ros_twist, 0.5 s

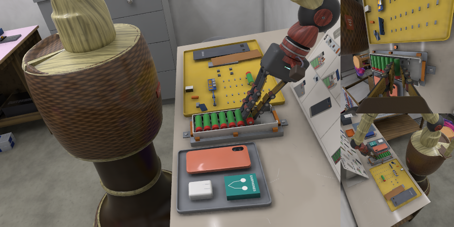R 481 -161 816, -54 -6 -84, 84 7 -54, 17. Camera 435 -822 1314, -20 79 -58, 98 11 -19

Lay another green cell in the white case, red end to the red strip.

twist: {linear: {x: -0.003, y: -0.001, z: -0.016}, angular: {x: -0.02, y: 0.01, z: 0.00}}
gripper: {position: 0.032}
